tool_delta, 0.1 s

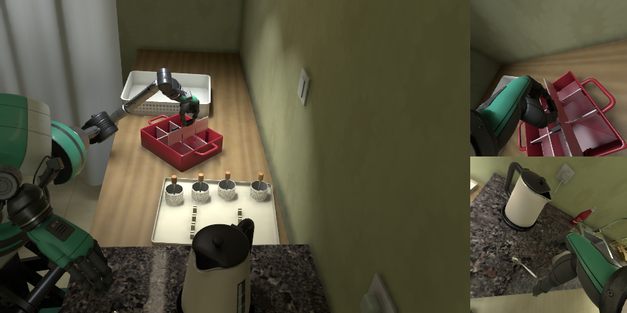R -239 650 529, -1 100 0, 96 0 -29, 96, tips 15 -12 123, 21 106 124, 4 106 125, -13 107 122, -28 104 102. L -109 810 1404, 0 100 2, -67 1 -74, 16, tips 16 -25 124, 15 -67 125, 6 -45 63, -10 -42 56, -22 -42 51. Base. Camera 960, 5 56 82, 100 -8 0

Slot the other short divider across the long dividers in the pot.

R500500500 L500500505500500500485t501491498i501509498m500500500r500500500l500500500 B500500500
